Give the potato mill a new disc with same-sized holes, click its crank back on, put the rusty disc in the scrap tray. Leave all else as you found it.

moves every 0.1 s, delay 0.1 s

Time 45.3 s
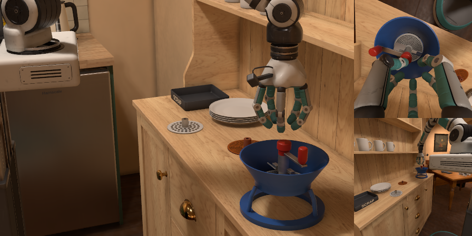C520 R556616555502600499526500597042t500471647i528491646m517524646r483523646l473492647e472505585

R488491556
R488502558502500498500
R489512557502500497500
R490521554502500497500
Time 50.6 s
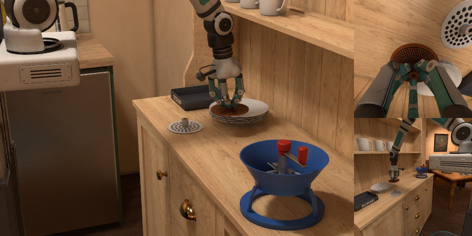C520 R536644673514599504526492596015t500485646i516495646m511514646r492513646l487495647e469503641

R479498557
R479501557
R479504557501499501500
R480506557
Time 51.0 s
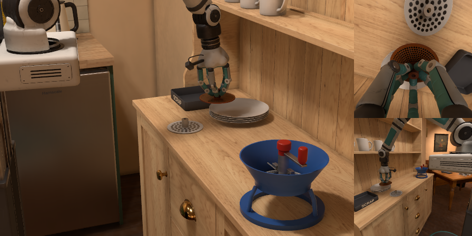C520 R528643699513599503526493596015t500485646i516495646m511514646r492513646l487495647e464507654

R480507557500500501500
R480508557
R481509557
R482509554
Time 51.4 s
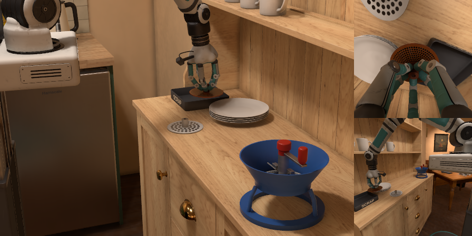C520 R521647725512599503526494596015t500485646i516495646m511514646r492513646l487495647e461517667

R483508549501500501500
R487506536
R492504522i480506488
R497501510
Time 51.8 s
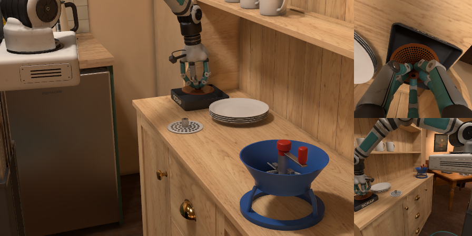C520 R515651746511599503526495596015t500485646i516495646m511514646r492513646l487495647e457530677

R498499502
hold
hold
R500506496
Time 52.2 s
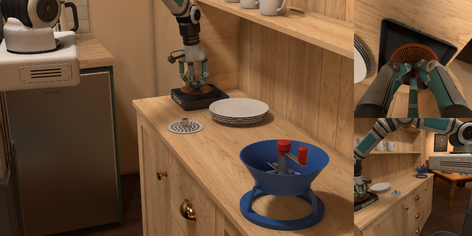C520 R514652749511599503526494596015t500485646i516495646m511514646r492513646l487495647e457532678

R501514494500500499500t501516491
R501520495
R500520497
R499515497
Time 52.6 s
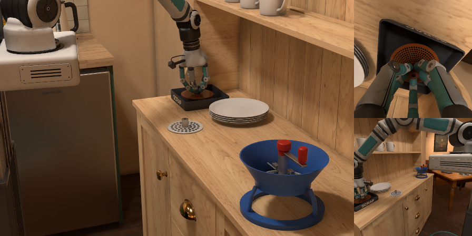C520 R515658748511599503526494596015t500485646i516495646m511514646r492513646l487495647e458535679

R499508498
Rt501516490l521510486
hold
hold
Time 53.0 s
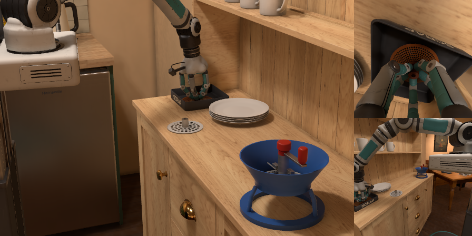C520 R515663747512599503526494596015t500485646i516495646m511514646r492513646l487495647e458539679

Rt501508495i490503494m493490493r507489493l511505493
Rt500500501i499500500m500499500r500499500l500499500
R499497499t500499500i501500500m500501500r499500500
Rr500501500l499500500
R499497499t500500499i500500499m500500499r500500499
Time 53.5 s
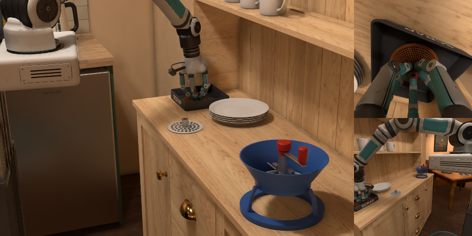C520 R515662747512599503526494596019t500484647i518494647m512515647r491514647l486494648e458539679

R499496498t500499499i501500499m500500499r500501499l499500499
R499490498t500495499i504498499m503504499r497504499l495499499
R499482498t500491500i509497500m505508500r494508500l489497499
R495472497t500489500i511496500m506510500r493509500l488497499
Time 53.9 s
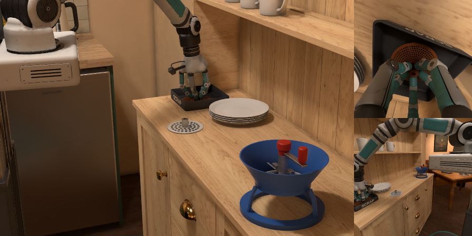C520 R514661747512599503526494596022t500482646i519494646m513516646r490515646l484494647e458537679

R487465494t500489500i511496501m506510500r492509500l488497500
R476458491t500489500i511496500m507509500r493509500l489497500
R465456486t500489501i511496501m507509501r493509501l489496501
R456462482t500489501i511497501m507509501r493509501l489496501
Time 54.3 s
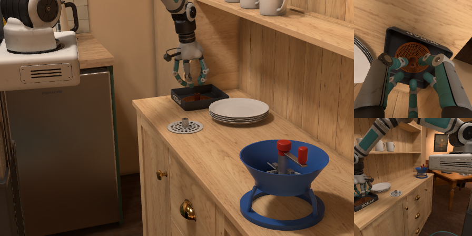C520 R509647746512599504526493596049t500468646i531490646m520527646r482526646l471490646e454523676

R450471480i507498500m504506500r495506500
R450478481t500496500i503499500m502502500l495499500
R454482482
R466488486
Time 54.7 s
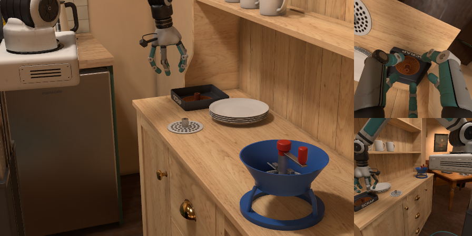C520 R489634739512599504526493596069t500457647i541487647m526535647r475534647l460487647e442504670

R479493491
R490497496
hold
hold
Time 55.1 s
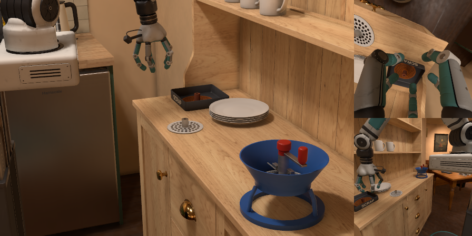C520 R478630736512599504526493596070t500457647i541487647m526535647r475534647l459487647e437498667

hold
hold
hold
hold
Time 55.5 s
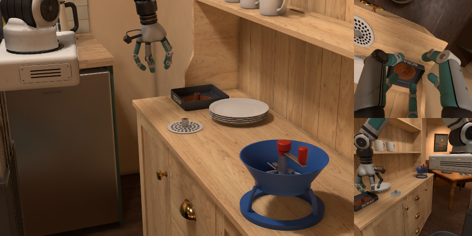C520 R478630736512599503526494596070t500457647i541487647m526535647r475534647l459487647e437498667

hold
hold
hold
hold
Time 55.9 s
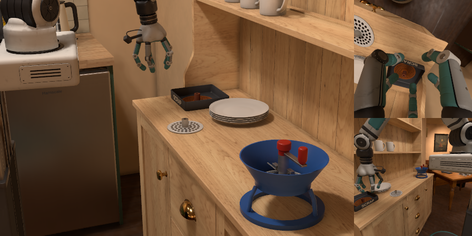C520 R478630736512599503526494596070t500457647i541487647m526535647r475534647l459487647e437498667

hold
hold
hold
hold
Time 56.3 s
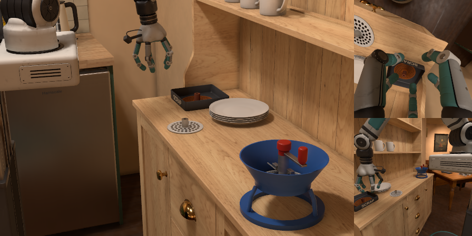C520 R478630736512599503526494596070t500457647i541487647m526535647r475534647l459487647e437498667

done
